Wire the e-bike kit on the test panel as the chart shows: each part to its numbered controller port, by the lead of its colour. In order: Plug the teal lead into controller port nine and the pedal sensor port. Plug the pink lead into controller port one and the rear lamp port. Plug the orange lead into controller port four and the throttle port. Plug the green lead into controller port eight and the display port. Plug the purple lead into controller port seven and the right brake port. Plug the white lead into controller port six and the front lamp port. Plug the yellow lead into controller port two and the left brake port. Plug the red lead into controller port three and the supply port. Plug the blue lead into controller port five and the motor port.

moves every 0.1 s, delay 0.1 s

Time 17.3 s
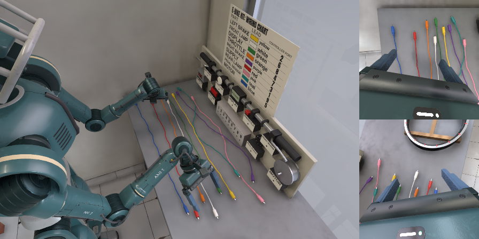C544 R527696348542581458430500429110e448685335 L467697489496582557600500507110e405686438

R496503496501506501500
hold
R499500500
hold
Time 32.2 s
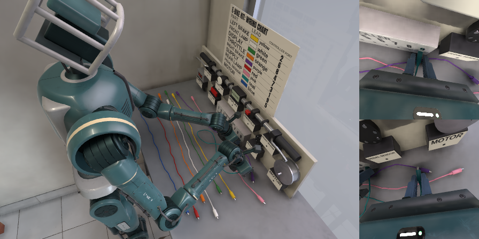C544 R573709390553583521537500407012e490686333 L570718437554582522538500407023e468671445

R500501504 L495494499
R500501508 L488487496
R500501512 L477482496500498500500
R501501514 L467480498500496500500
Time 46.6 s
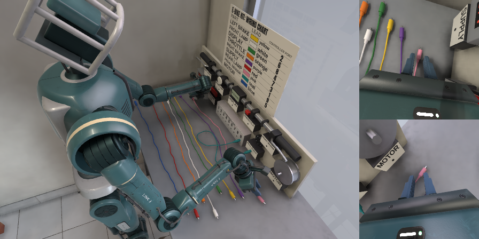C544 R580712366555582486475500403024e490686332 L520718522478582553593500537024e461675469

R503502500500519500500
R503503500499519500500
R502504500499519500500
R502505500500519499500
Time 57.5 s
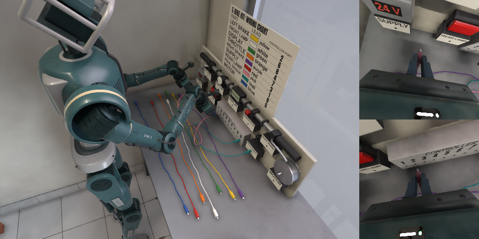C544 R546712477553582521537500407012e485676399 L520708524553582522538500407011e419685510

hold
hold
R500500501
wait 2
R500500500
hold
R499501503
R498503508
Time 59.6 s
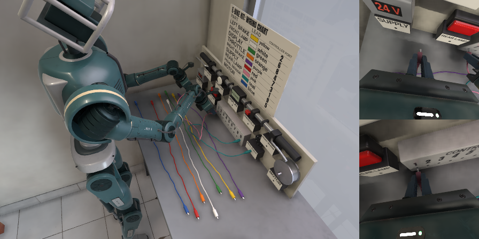C544 R548718487554582521537500407012e484671409 L520708524553582522538500407011e419685510

R506500502
R507500502
R508498502
R510498503
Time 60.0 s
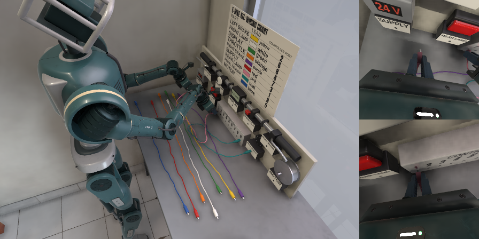C544 R549718488553582521537500407012e485669411 L520708524553582522538500407011e419685510

R510498503
hold
hold
R504498501
R502499500
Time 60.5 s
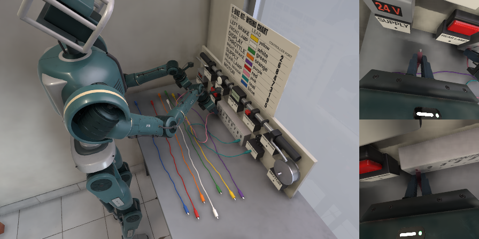C544 R550718488552583521537500407012e485667412 L519708524553582522538500407011e419685510

R500499499
R498499498
hold
hold
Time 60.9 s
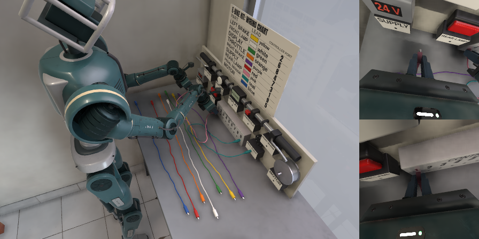C544 R551718488553582522537501407012e485669411 L520708524553582521538500407011e419685510

hold
R499498499499501500515
R499498499499501500508
R500499500
R500500500
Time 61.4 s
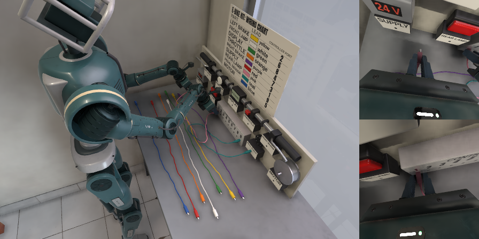C544 R550718488554582521537500407025e485668411 L520708524553582522538500407011e419685510

R495494498 L503501498
R488487495 L506501495
R480482487500501500500 L508502492
R474480478500504500500 L510502490500501499500
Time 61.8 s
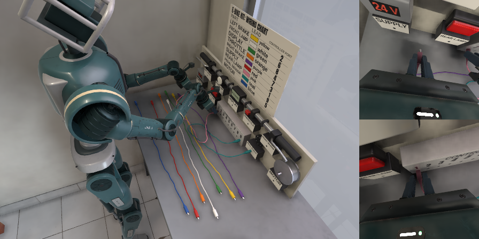C544 R548715487554582521537500407020e484670409 L521708523553582521538500407011e420685510

R470484467500507500504 L511502489
R468489459500508500500 L512502489
R467492453499509501500e484524466 L512503489
R467493453499510501500e484520468 L512503489
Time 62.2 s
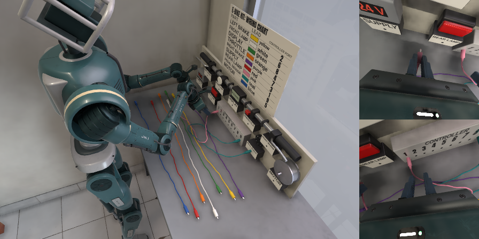C544 R536708474555581517529500404024e479681398 L525709519554582521537500407011e424685507

R469493455499510500500 L511502490
R471494459500509500500 L509502491
R476495466500508500500 L507502493
R481496474499506500500 L506502495
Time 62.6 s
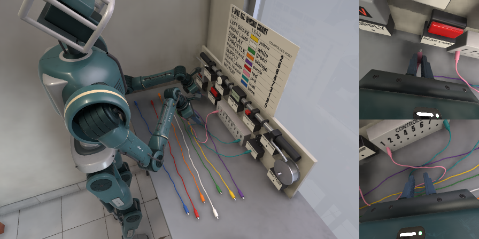C544 R523705456557582510517500401024e471688385 L530710515554582521537500407011e428685504

R490498486
L501500499
R500500499500501501500
hold
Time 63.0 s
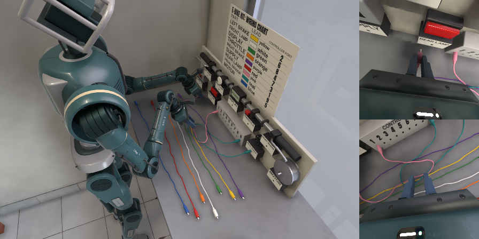C544 R518703449557582506512499401024e468690381 L532711513554582521537500407011e429685503

R500500500
L500500499
L503501495
L507502490
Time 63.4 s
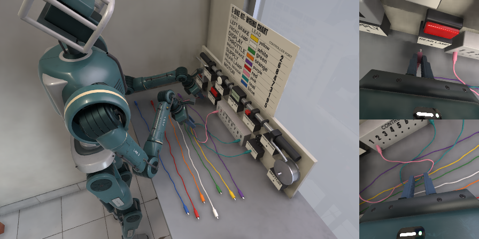C544 R518703448557582506511500401024e468690381 L532711513554582521537500407011e429685503

L510502487501500500500
L510502486
L510503492
L509503498
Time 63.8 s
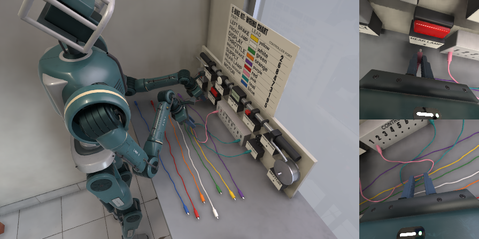C544 R518703448557582506511500401024e468690381 L535712508553582522537501407011e433684500

L507502501
L505501501
L505500502
L505499502
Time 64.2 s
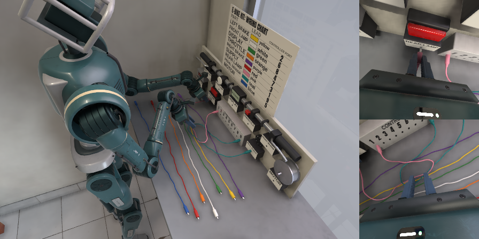C544 R518703449557582506511500401024e468690381 L538713508554582522537500407011e435683499

L505500502
L505500502
L507500502
L508500503
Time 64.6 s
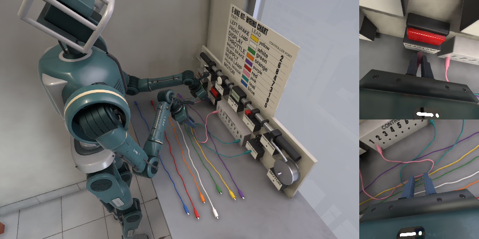C544 R518703449557582506511500401024e468690381 L540713509553582522537500407011e437682499

L510500504
L512499505500500499500
hold
hold
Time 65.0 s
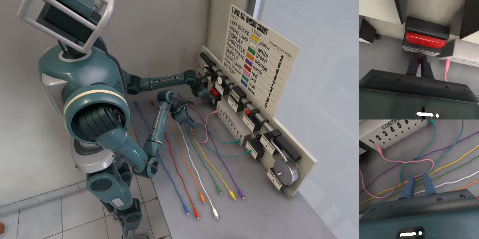C544 R518703448557582506511500401024e468690381 L541713509552583521537500407011e439681499

hold
L506499502
L503499501
L501499500
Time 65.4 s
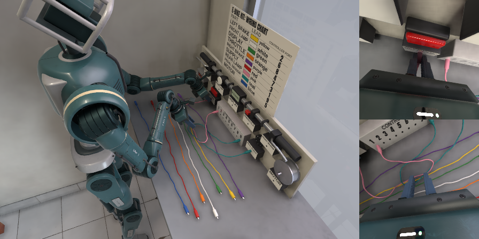C544 R518703448557582506511500401024e468690381 L541713509552583521537500407011e440681499

L499499499
L498499499
hold
hold
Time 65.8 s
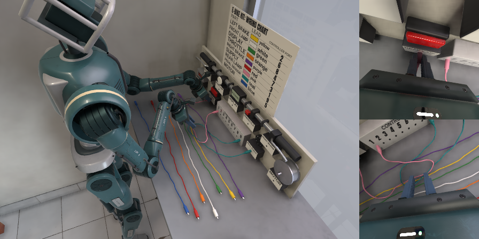C544 R518704449557582506511500401024e468690381 L541713509553582521537500407011e438682499

L499499499500500500514
L500499499500500500508
R500500500
R501501498 L500499501
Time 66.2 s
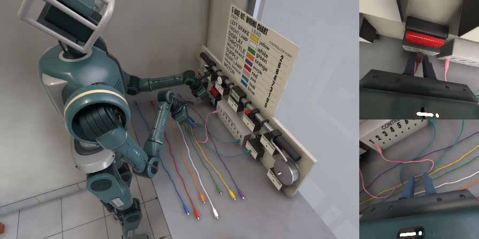C544 R518703448557582506511500401024e468690381 L541713509554582522537500407019e438682499

R502501489500504499500 L495494499
R503501478500507499500 L489487497500499500500
R504502466500510499500 L480483497500496500500
R505503457500512500500e495503474 L473483501500492500504
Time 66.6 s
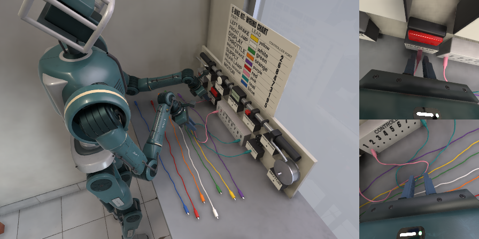C544 R519704442558582502505500400024e467691379 L538709508553582522538500408019e437682500

R506504453500513499500e494502470 L469490507500487501500
R507504450500513498500e492502468 L468497512500483501500
R506505450500514498500e490501470 L468501515500481500500
R506505450500515499500 L468502516500481500500
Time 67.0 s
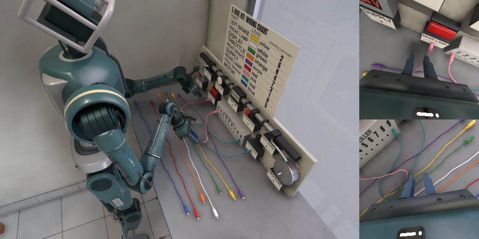C544 R521705422559580492486500401024e464692366 L525705512548582532555500417023e430686499

R505506451499516499500 L468502515500481500500e484506498
R505507453499517499500 L468502514500481500503
R504507457500517499500 L469503513501481500500
R503507460500517500500 L470504512501481501500
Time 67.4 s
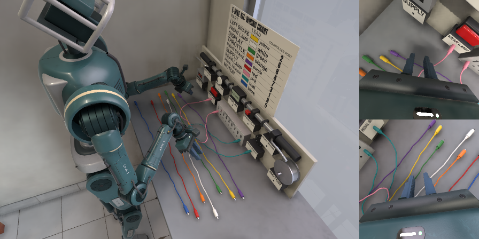C544 R524707402556580478463500407024e459692356 L511706518538582544576500435026e422689497

R502508465500517500500 L471505511500481501497
R501509468500517501500 L471505510500481500500
R500509471500517501500e495500496 L471507509500481500500
R500508474500517501500 L472506508500481500500
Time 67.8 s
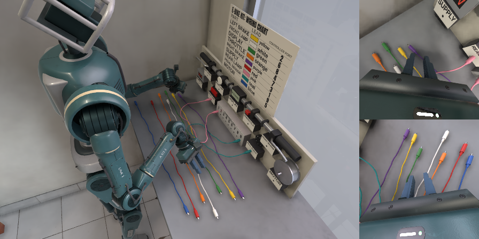C544 R524710389550580467444500417024e455692351 L501708522526582551589500455023e417691494

R500509474500517501500 L473507507500481500500
R499509476501517501500 L474508506500481500500
R499507480501516501500 L474508506500481501500
R499505484501516501500 L474509505501481501500
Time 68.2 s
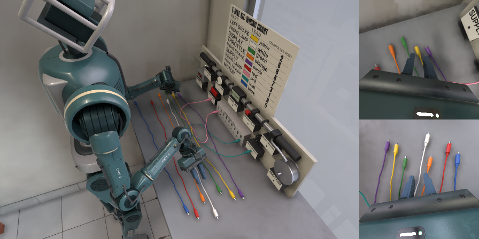C544 R524714377538581456424500435024e453692352 L488711525509582556599500485023e414693490

R499504487500517500500e498503515 L474509505501482500500
R499504488500517500500e495504521 L474509504500482500500e494502486
R499504489500515500500e494505524 L476508504500482500500e498502479
R499503489500514500500e495504524 L478508503500483500500e500502476
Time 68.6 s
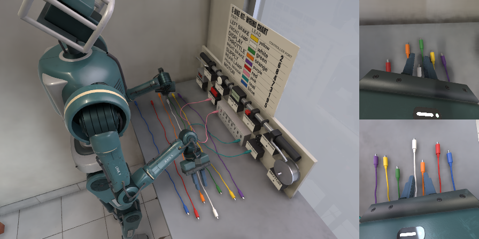C544 R524716371526582449410501455024e452693357 L477715527493582557599500512023e411694485

R499503491500511500500e497502519 L482506502500487500500e501501480
R499502494500508500500e498501514 L486505502500490500500e501500485
R500501497500504500500e499500508 L493503501e501500492
L498501500500498500500
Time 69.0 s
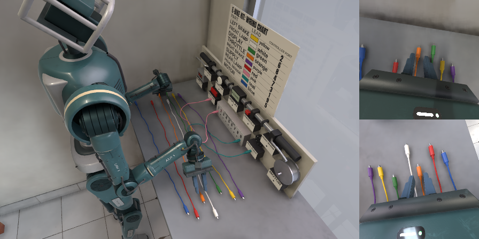C544 R523717367518582445405500469024e450695365 L470717528483582555596500530023e411694476

hold
hold
R501503494e497500503 L498503507500499500500
R503506489e493501507 L497507512500498500500
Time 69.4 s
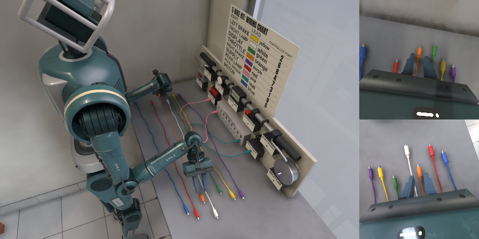C544 R524717367518582445405501469024e450695366 L469718528483582555595500530023e411694475

R502511490e491501511 L497512512500498500500
R501513495e490501513 L498514507
R501513498e493500509 L499513504501499500500
R500509499 L500510501
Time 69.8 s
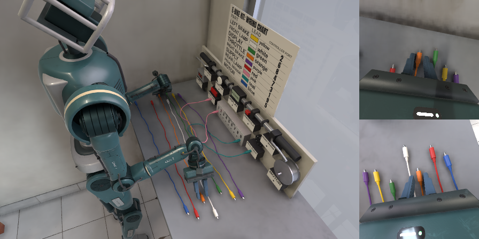C544 R524722364518582445405500470024e446695370 L468723532481582554594500533023e410695477

R500505499 L500506500500500500500
hold
hold
R499502499500500501500 L499502499499501501500
R499501498501500502476 L499502499499502501477
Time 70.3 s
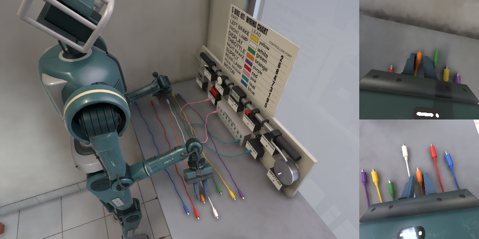C544 R524723363518581445405501469023e445695371 L468724533481582555594499533023e410694477

hold
hold
hold
L498501499
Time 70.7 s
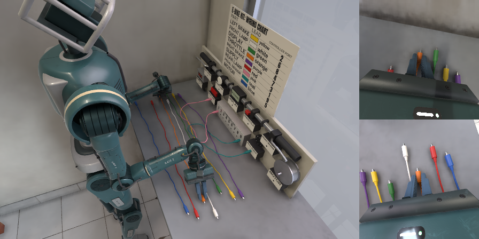C544 R524723363517582446405500469012e446695371 L469724533482582555595500532012e410695477

R499495501500497500500 L498494498499503501500
R498489502500494500500e494500502 L498485496499506501500
R498482504500490500500e491500508 L499476493499509500500
R499479507500487500500e491500509 L500474490499512500500e493500494
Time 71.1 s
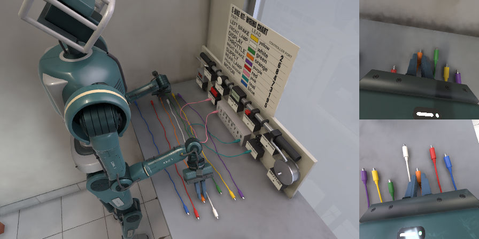C544 R524721363519582447406500465011e444695371 L468721532484582555596501527011e408695477

R502479510499484499500e493500503 L500477488500516500500e490500488
R505481513499483499500e496500502 L500482485500517500500
R508481516499483499500 L502486483500518500500
R509481519499482499500 L504490482500518500500
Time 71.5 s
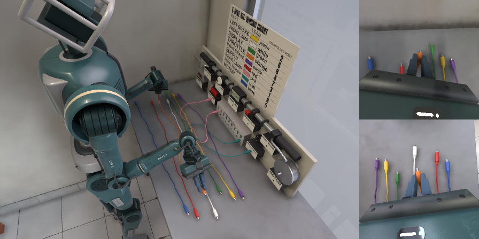C544 R524714366529582450414500449011e441695373 L468712528494582556600500510011e404695474

R510483520499482499500 L510493479500518500500
R510484521500482499500 L516494473500518500500
R511484521500482499500 L522495469500518500500e499500503
R511484522500482500500 L526497467500518500500e504500509
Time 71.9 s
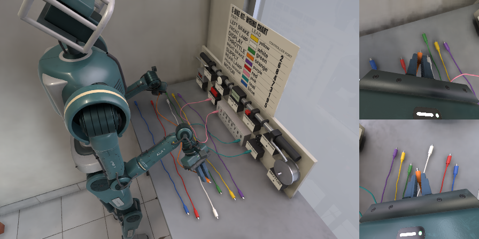C544 R528705376543581460433500426011e443695372 L472708517511582556598500480011e400695474

R511484523501482500500 L530498465500518500500e509500511
R511485523501482500500 L533499462499518500500e515500511
R512485523500482500500 L534499460499518500500e519499506
R514485524500482500500 L535499460499518500500e521498506
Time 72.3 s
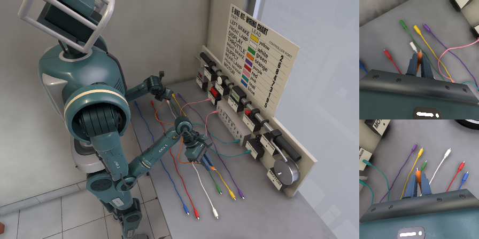C544 R533699385552581473454500411011e449695371 L484707503525582551589501455011e403695478

R516484525501482500500 L537499459500519499500e525497508
R518485525501482501500 L538500461500519499500e527496506
R520485527501482501500 L541501464499518500500e529495500
R523486527501482501500 L544502467499518500500
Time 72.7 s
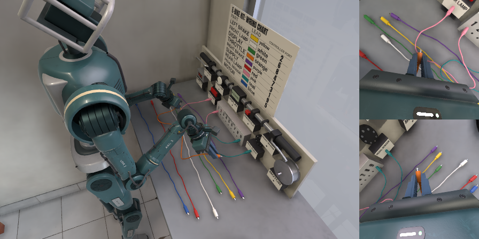C544 R538693394557581486476500403011e458694372 L497706488536582544577501436011e413694480

R527487527500482501500 L547504473499517500500
R530488527500482501500 L550506480499516500500
R534489526500482501500 L553508488499514499500e535487504
R535492524501483500500e534485499 L552509495500512499500e536484510
